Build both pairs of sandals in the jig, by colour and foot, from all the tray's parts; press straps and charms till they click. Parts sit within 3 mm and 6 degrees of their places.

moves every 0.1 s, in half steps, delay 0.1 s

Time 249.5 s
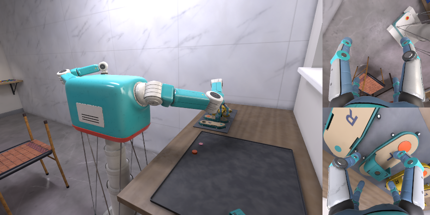C518 R595604528512599495549499587091t500448623i557500623m500553623r448500623e563562463 L382573592500600501587500450126t500573623i573500623m500427623r427500623e314535573

R478484414501488501500i496500500e511488400
R470494388500486503500
R467496377500484503500
R467498377500484503500
R469498384500484503500e474430373
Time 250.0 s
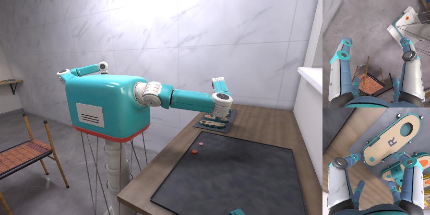C518 R589600503511599497539499592091t500448623i553500623m500552623r448500623e565557436 L382573592500600501587500450126t500573623i573500623m500427623r427500623e314535573

R474498405500486503500e473422404
R480498429500490503500
R484500443500494503500
R485498447499494501500e475458456
R484498446499492501500e474502453
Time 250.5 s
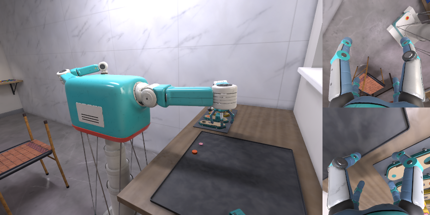C518 R583600479510600499528498596091t500448623i553500623m500552623r448500623e557537409 L382573592500600501587500450126t500573623i573500623m500427623r427500623e314535573

R480500432500490503500e465554434 Le499498499
R478500414500490503500e450576421
R477500399499488501500
R473498388499486501500
R468498376499484501500
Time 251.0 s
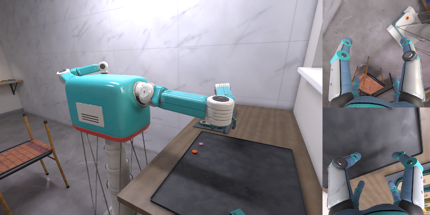C518 R579600460508600500520499598091t500448623i553500623m500552623r448500623e547550393 L382573592500600501587500450126t500573623i573500623m500427623r427500623e314534573

R465496370499484501500
R465496370497484503500e395536434
R467498372499482504500
R467500372499482504500
R468498370499482501500
